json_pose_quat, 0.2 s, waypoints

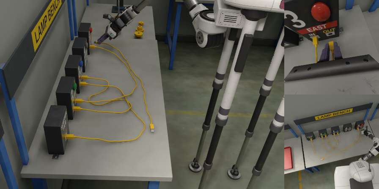R 844 -253 50, 70 11 -70, 16 -99 0, 15. Base. Camera 406 1341 899, 8 -80 -60, -99 -14 6
{"arm": {"position": [0.844, -0.253, 0.050], "rotation": [0.031, -0.920, -0.072, -0.383], "gripper": 0.015}, "base": [0.000, 0.000, 0.000]}

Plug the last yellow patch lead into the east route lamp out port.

{"arm": {"position": [0.844, -0.254, 0.051], "rotation": [0.031, -0.920, -0.071, -0.384], "gripper": 0.000}}
